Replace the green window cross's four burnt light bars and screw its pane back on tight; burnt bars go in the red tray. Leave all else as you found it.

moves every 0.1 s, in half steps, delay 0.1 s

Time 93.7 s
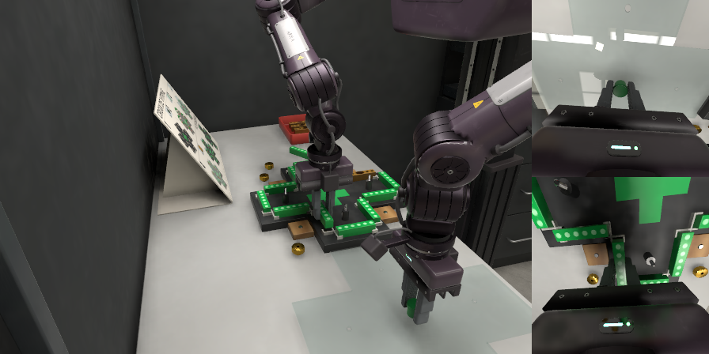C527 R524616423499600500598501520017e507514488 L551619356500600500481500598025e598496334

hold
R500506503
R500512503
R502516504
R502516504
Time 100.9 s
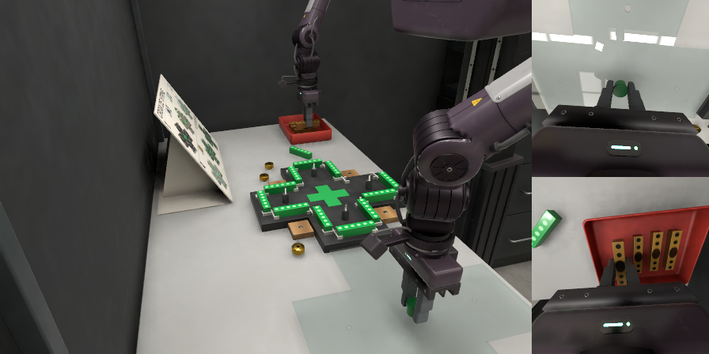C527 R531616565500600500484500599017e558479584 L550619356500600500481500598025e598496334

R504528498500500500510e464518489
R504512498e484508494
Re494502497
hold
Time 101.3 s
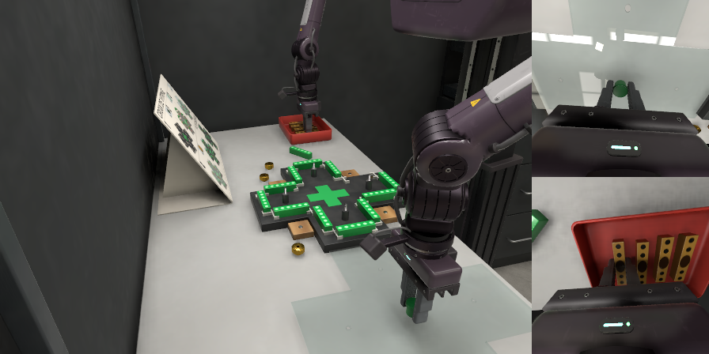C527 R531624565500600500484500599017e549482582 L551619356500600499481501598025e598496334

hold
hold
hold
hold
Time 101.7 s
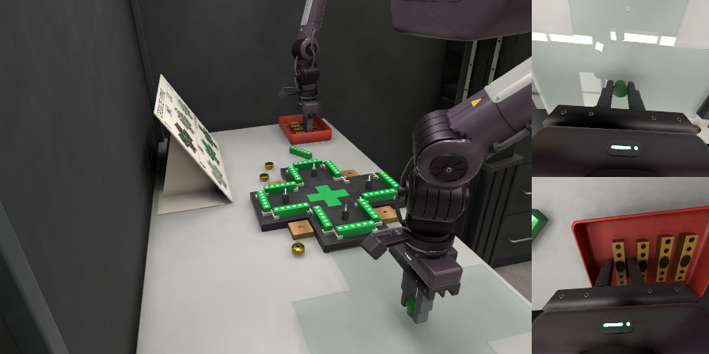C527 R531624565500600500484500599027e549482582 L551619356500600500481500598025e598496334

hold
hold
hold
R503500500
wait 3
R503474500
R503448500
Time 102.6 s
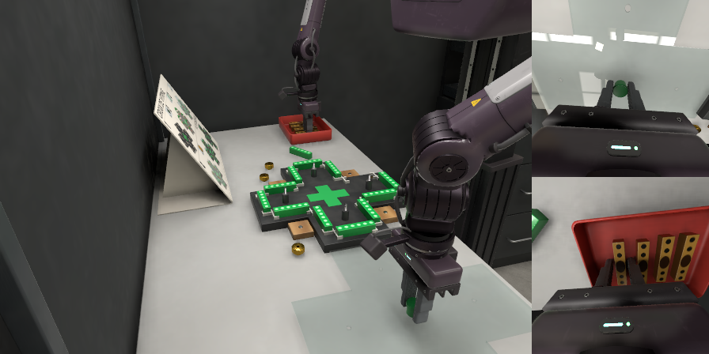C527 R531623564501600500484500599027e549483582 L551619356500600499481500598025e598496334

R501428499
R501422490499506501515
R494436462500528500500
R485456433500550500500
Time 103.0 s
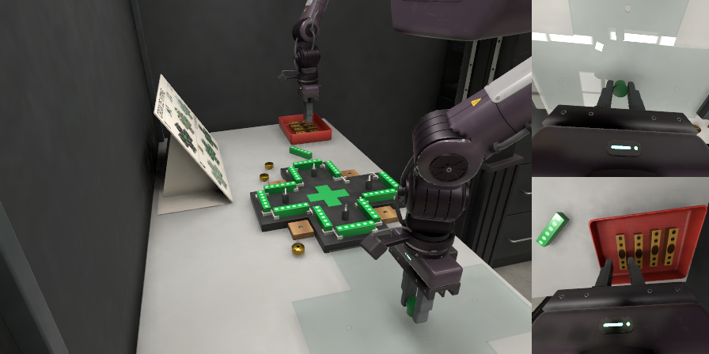C527 R531608563500600500489500599027e561473584 L551619357500600499481501598025e598496334

R477478412500566500500
R475494402500574500500
R473500398500576500500
R476504404500574500500
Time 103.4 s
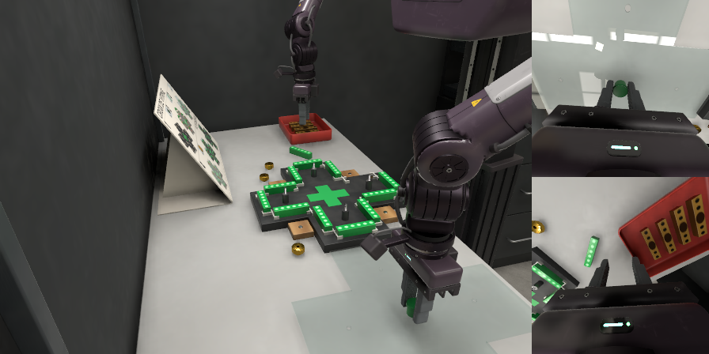C527 R525604543500600500538500592042e557477584 L550619356500600500481500598025e598496334

R484526422500562500500
R488548441500546500500
R494558471500524500500
R501552493
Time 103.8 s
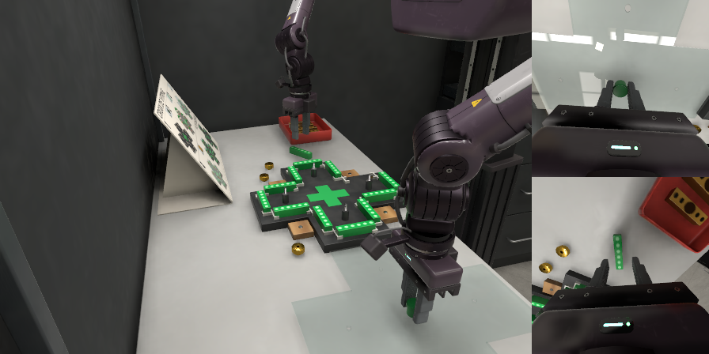C527 R521611527500600501572499570042e541487579 L551619356500600500481500598025e598496334

R504530501499502501500
R503508503
hold
hold
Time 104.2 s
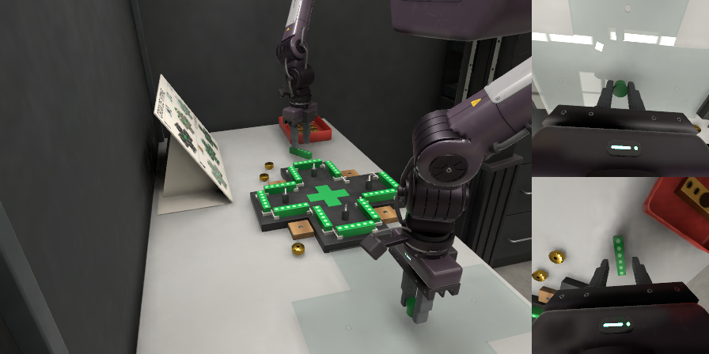C527 R521617527500600500573500568042e536491576 L551619356500600499481500598025e598496334

hold
hold
hold
R500498500
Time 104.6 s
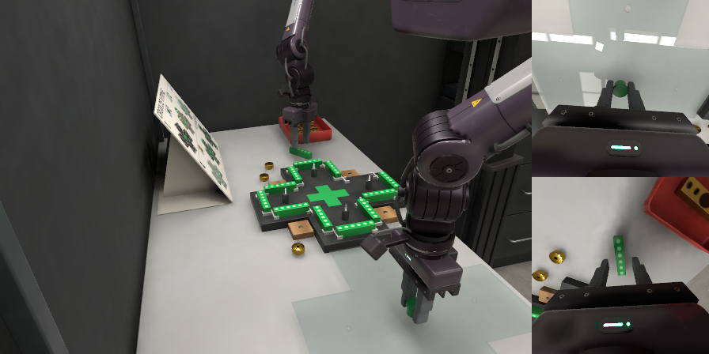C527 R521617527500600500573500568042e536491576 L550619356500600500481500598025e598496334

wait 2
R501500501
hold
R501508501
R503522503
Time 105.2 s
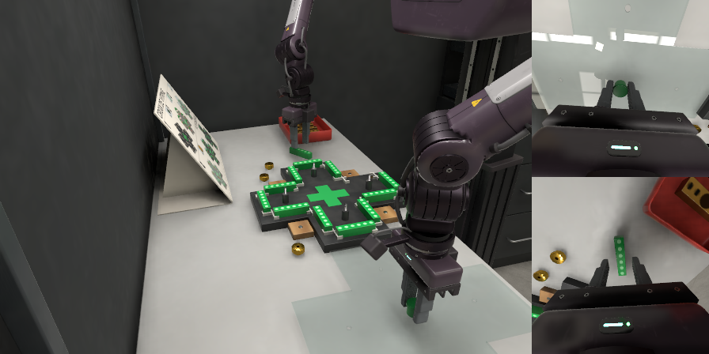C527 R521617527500600500573500568042e536491576 L551619356500600500481500598025e598496334

R504532501500498500500
R503536500
R500528500e478516483
Re484504488
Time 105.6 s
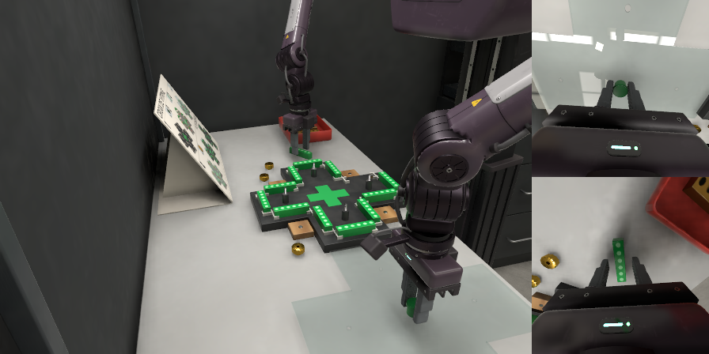C527 R521623527500600500572500569042e533494573 L551619356500600500481500598025e598496334

hold
hold
R504500501500500500467
hold
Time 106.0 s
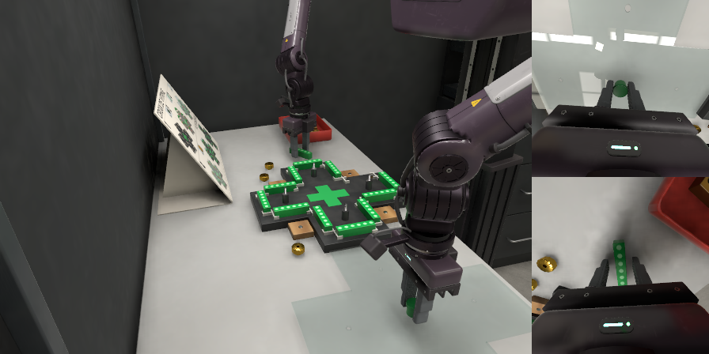C527 R521625527500600500572500569042e531495572 L551619356500600500481500598025e598496334

hold
hold
hold
hold
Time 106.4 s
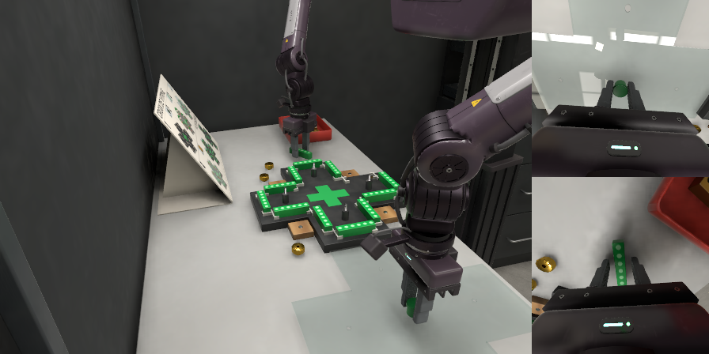C527 R521625527500600500572500569032e531495572 L551619356500600500481500598025e598496334

R501498501
hold
hold
hold
R503472500
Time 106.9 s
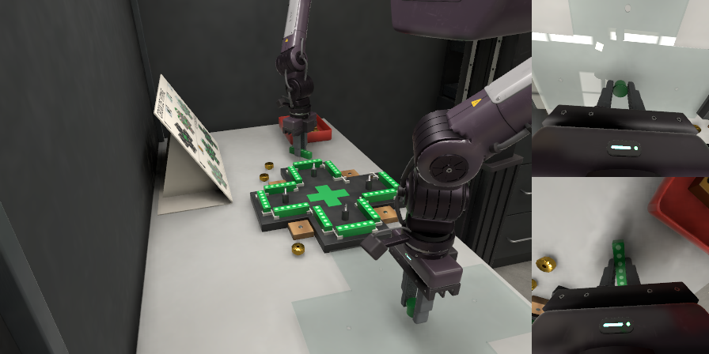C527 R521625527500600500572500569017e531495572 L551619356500600500481500598025e598496334

R503444500
R503426500
R507420495500496500500
R521432471500484500500
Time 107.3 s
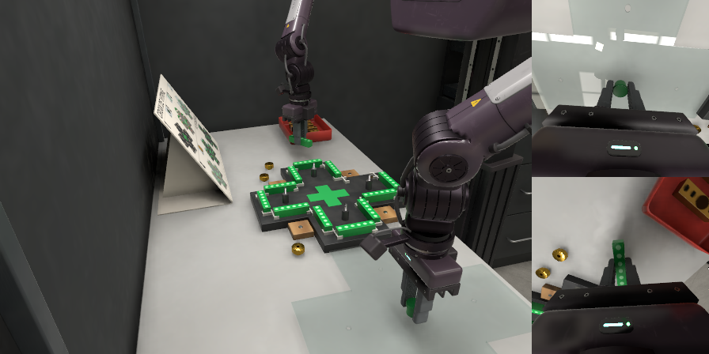C527 R521612527500600500572500569017e537489576 L551619356500600500481500598025e598496334

R538452443500470500500
R551476422500458500500
R557492412501454499500
R560500409501452499500
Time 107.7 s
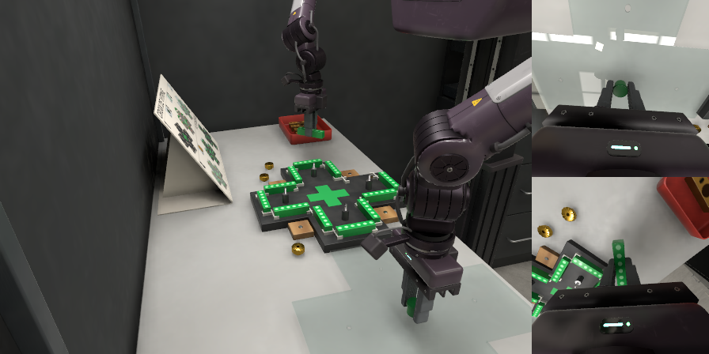C527 R529604513500600500553500585017e537489576 L551619356500600500481500598025e598496334

R560500409500452500500e414556423
R562498410499452499500e414556404
R562498410499452499500e417558386
R562500410500452500500
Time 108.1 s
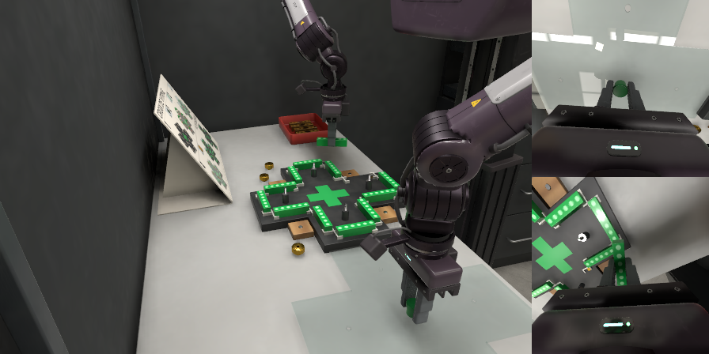C527 R542604493500600500519500598017e518501560 L550619356500600500481500598025e598496334

R559502413500454500500
R551518422500460500500
R543536437500466500500
R527548467500480500500
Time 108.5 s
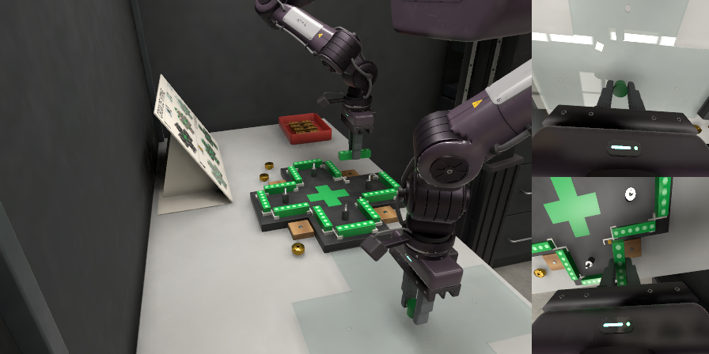C527 R553607474500600501486499599017e507515531 L551619356500600500481500598025e598496334

R509548492497494500500
R500534503
R500518506
R500506503
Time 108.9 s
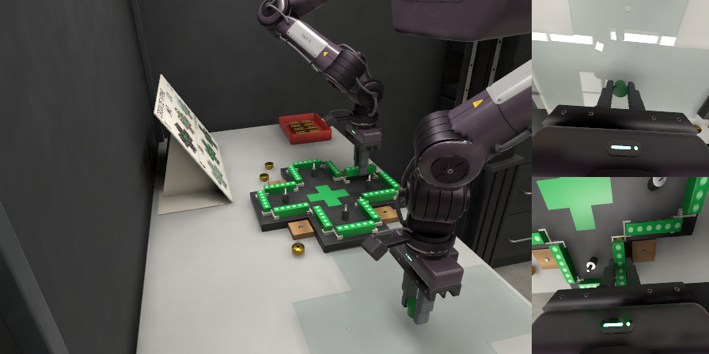C527 R555616472500600500480500598017e508521525 L551619356500600500481500598025e598496334

hold
hold
hold
hold
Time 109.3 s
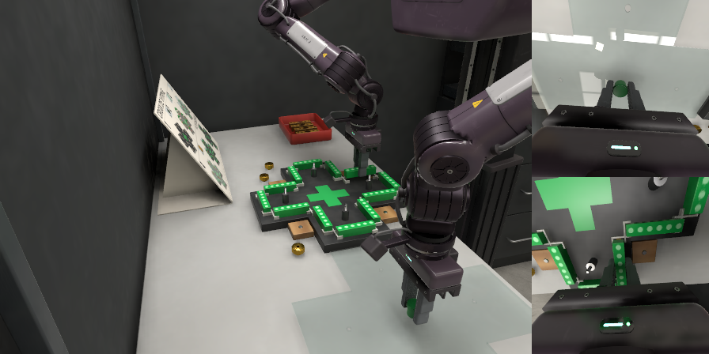C527 R555616472500600500480500598017e508521526 L551619356500600500481500598025e598496334

hold
hold
R502500504
hold
hold
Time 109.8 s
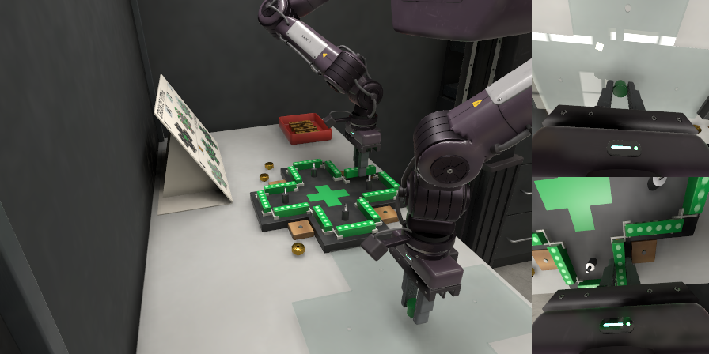C527 R555616472500600500480500598017e508521526 L551619356500600500481500598025e598496334

hold
R502506504
R500512503
R500516503
R503516503
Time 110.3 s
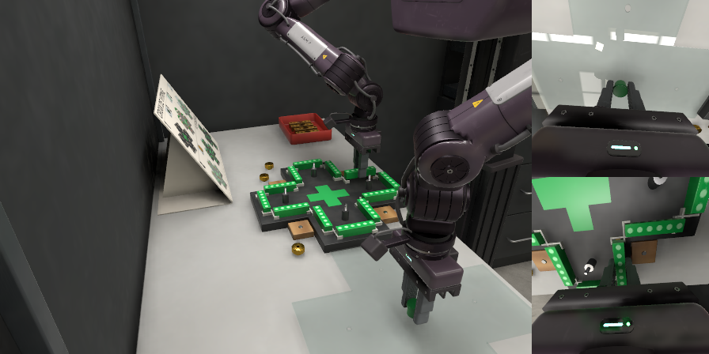C527 R555618472500600500480500598017e509521526 L551619356500600500481500598025e598496334

R503510503
hold
hold
R500500503
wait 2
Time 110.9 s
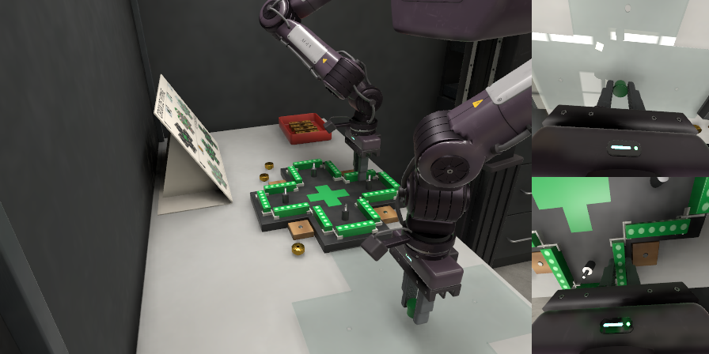C527 R556620472500600500480500598017e509522526 L551619356500600500481500598025e598496334

hold
R500500503500500500517
hold
hold
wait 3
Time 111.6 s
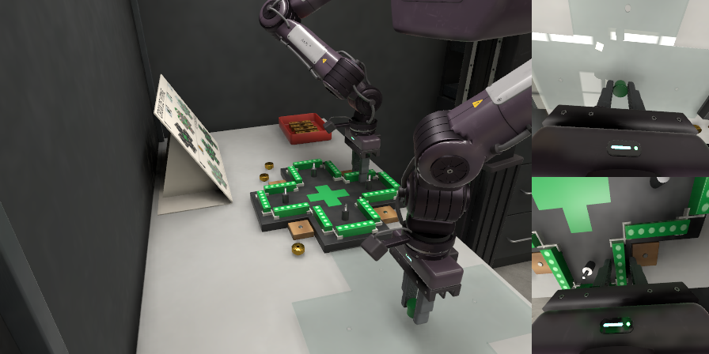C527 R555620472500600500480500598034e509522526 L551619356500600500481500598025e598496334

R503490503 L502488504
R503468503 L503468503
R497446503500498500500 L500450506
R486432506500492500500 L498440511
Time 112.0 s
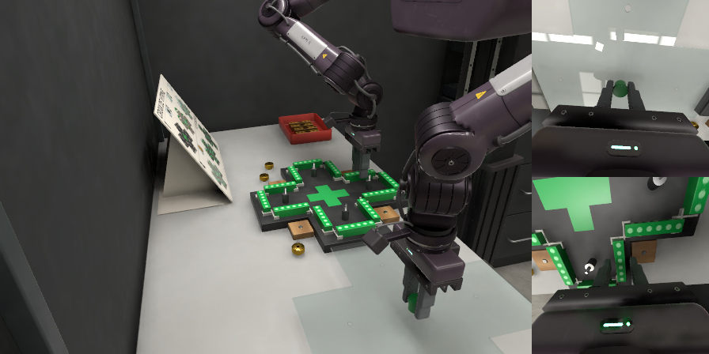C527 R555615472500600500480500598034e509521526 L551615356500600500481500598025e599495334

R464436513501482501510 L496444529
R432460519500468500500 L489456557
R407484526500456500500 L483470582
R395496530500452500500 L481484599500500500500e436506518
